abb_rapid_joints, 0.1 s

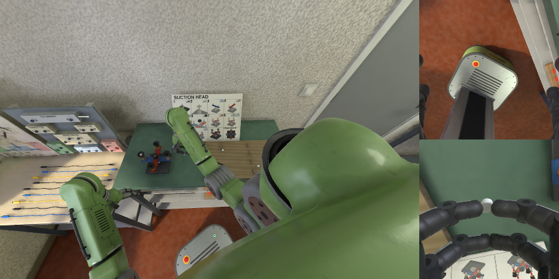R joints -3 0 50 68 105 164 65, 519 -178 102, 0 -1 -100, 73 69 -1, 6, tips 19 -13 131, 18 10 131, -18 6 130, -18 -6 129. L joints -1 -29 70 71 121 147 -119, 435 190 70, 0 0 -100, 48 -88 0, 126, tips 18 74 147, 18 -74 147, -18 -74 147, -18 74 147. Torso joints 755. Base. Head -35 52. Camera 95 -43 746, 51 -36 -79, -57 -82 0
T_ROB_R: MoveAbsJ [-2.8,-0.1,49.9,68.4,105.1,164.0,64.8], vmax, fine, tool0;
T_ROB_R: g_MoveTo 6.4;
T_ROB_R: Set_thumb [18.6,-12.6,130.9];
T_ROB_R: Set_index [18.4,9.8,131.2];
T_ROB_R: Set_middle [-18.4,6.2,129.5];
T_ROB_R: Set_ring [-18.4,-6.0,129.4];
T_ROB_L: MoveAbsJ [-1.2,-28.5,69.6,71.0,120.9,146.5,-119.2], vmax, fine, tool0;
T_ROB_L: g_MoveTo 126.1;
T_ROB_L: Set_thumb [18.4,74.0,146.6];
T_ROB_L: Set_index [18.4,-74.1,146.5];
T_ROB_L: Set_middle [-18.4,-74.1,146.5];
T_ROB_L: Set_ring [-18.4,74.1,146.5];
Set_torso [755.3];
Set_base [0.0,0.0,0.0];
Set_head [-34.9,51.6];

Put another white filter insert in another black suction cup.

T_ROB_R: MoveAbsJ [-9.2,3.1,51.2,64.2,104.2,165.4,70.1], vmax, fine, tool0;
T_ROB_R: g_MoveTo 0.0;
T_ROB_R: Set_thumb [18.6,-8.0,128.4];
T_ROB_R: Set_index [18.4,2.7,127.5];
T_ROB_R: Set_middle [-18.4,2.1,127.2];
T_ROB_R: Set_ring [-18.4,-1.9,127.2];
T_ROB_L: MoveAbsJ [-1.1,-28.6,69.6,71.0,121.0,146.5,-119.2], vmax, fine, tool0;
